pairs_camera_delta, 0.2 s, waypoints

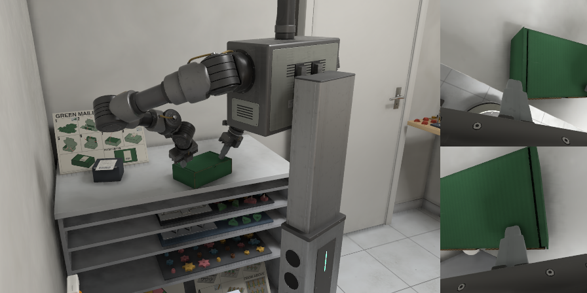R 8 45 1731, -44 82 37, 62 -2 79, 0. L -154 74 1567, -9 58 81, 78 -46 41, 0. Base. Camera 728, -1 -94 -34

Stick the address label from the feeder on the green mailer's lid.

R: position x=+0 y=+6 z=+2 | L: position x=+0 y=+0 z=+0 | base forward=+0 left=+0 turn_left=+0.0
